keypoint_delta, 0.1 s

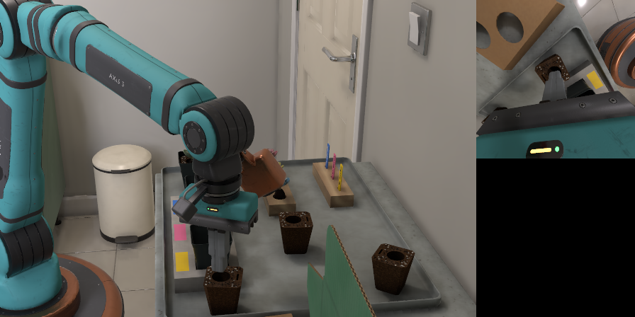R -34 559 854, -1 100 0, -94 -1 33, 0. Camera 651, 0 41 91, 100 1 0

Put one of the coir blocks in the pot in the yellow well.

R500507499499500499499500499
